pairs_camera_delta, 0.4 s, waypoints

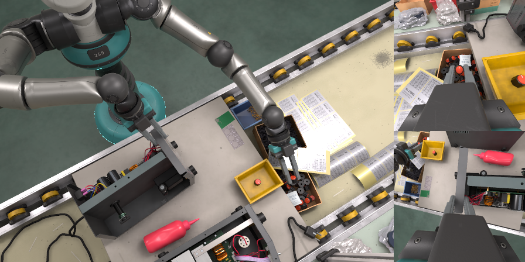R -108 19 923, 36 51 78, -80 60 -2, 21. L 323 158 1099, 36 89 28, -90 41 -14, 21. Camera 1179, 0 -34 -94

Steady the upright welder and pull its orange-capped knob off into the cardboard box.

R: position x=+0 y=+1 z=+0 rotation rx=-0.4 ry=-0.5 rz=+0.1 grip=-21 | L: position x=+2 y=+7 z=+12 rotation rx=-0.2 ry=+0.1 rz=-0.1 grip=-21
